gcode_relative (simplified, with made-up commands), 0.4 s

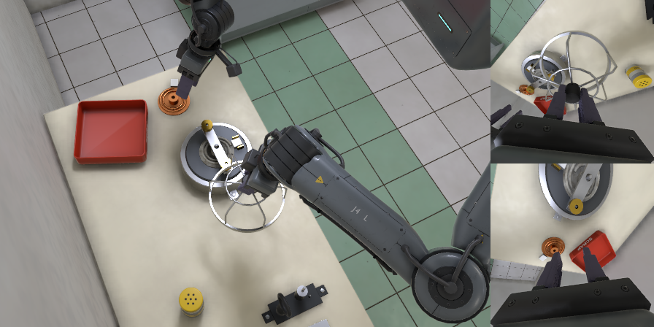R 448 -227 164, 34 3 -94, 71 65 28, 41. L 427 69 218, 24 -24 -94, 70 71 0, 27. Base. Camera 642 432 1219, -20 -37 -91, -91 41 4

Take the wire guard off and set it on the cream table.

T1 G91 G1 X-0.2 Y12.0 Z-3.1 A5.1 B1.2 C-14.4 S41.3
T2 G91 G1 X-1.6 Y29.5 Z-6.0 A0.0 B0.0 C0.0 S0.0
